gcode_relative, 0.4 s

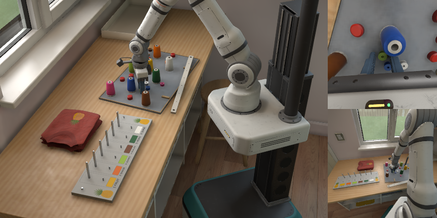R 395 -302 23, 1 -1 -100, -11 -99 1, 31. Base. Camera 820 1350 1176, -24 -76 -60, -95 32 -2

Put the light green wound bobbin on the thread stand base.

G91 G1 X0.0 Y0.0 Z0.0 A0.0 B0.0 C0.0 S15.5
